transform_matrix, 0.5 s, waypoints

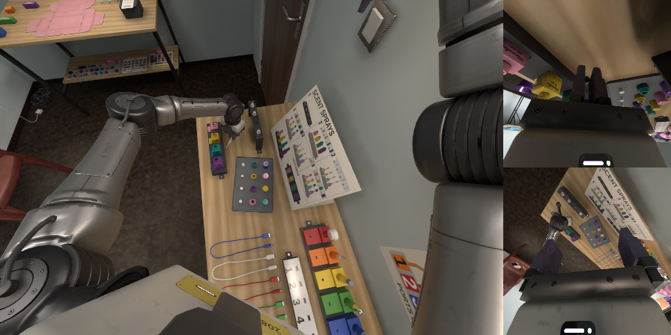R 640 44 591, 22 10 -97, 0 -99 -10, 94. L 572 279 60, -13 3 -99, -15 -99 -1, 10. Base. Head 24 69. Camera 211 23 750, 33 15 -93, 40 -91 0
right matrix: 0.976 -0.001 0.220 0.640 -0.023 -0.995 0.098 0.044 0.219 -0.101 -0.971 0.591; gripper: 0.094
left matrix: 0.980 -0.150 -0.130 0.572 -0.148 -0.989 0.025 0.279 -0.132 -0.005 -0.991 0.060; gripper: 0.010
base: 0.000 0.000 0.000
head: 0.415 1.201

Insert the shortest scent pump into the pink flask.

right matrix: 0.976 -0.002 0.220 0.640 -0.023 -0.995 0.097 0.044 0.219 -0.100 -0.971 0.591
left matrix: 0.941 -0.148 0.306 0.577 -0.140 -0.989 -0.046 0.295 0.309 0.001 -0.951 0.119; gripper: 0.000
